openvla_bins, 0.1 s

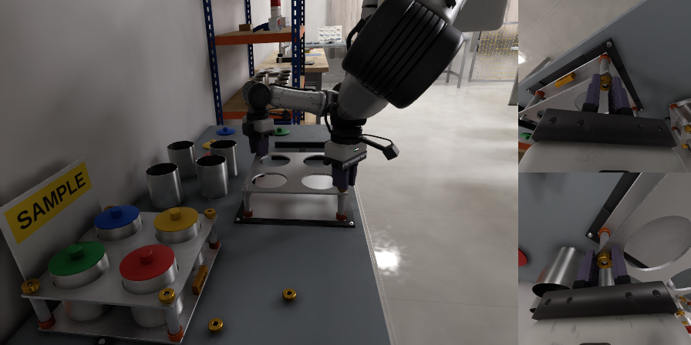R 1 -72 1038, 5 91 42, 62 30 -73, 23. L 201 20 784, 5 91 42, -75 32 -59, 17. Base. Camera 471, -5 -90 -42

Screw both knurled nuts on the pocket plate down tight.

128 126 127 126 93 111 103 128 128 128 129 137 132 46 128 128 128
